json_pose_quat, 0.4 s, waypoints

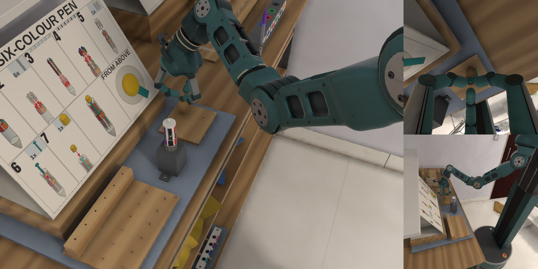R 546 -249 76, -1 0 -100, -86 -52 0, 16, tips 0 -16 136, 15 8 136, -14 8 137. Base. Camera 146 419 760, 32 -61 -73, -89 -46 0
{"arm": {"position": [0.546, -0.249, 0.076], "rotation": [0.001, 0.871, -0.491, -0.003], "gripper": 0.016, "thumb": [0.000, -0.016, 0.136], "index": [0.015, 0.008, 0.136], "middle": [-0.014, 0.008, 0.137]}, "base": [0.000, 0.000, 0.000]}

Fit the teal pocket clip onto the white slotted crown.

{"arm": {"position": [0.547, -0.249, 0.072], "rotation": [-0.001, 0.741, -0.672, -0.003], "thumb": [0.000, -0.017, 0.136], "middle": [-0.014, 0.009, 0.137]}}
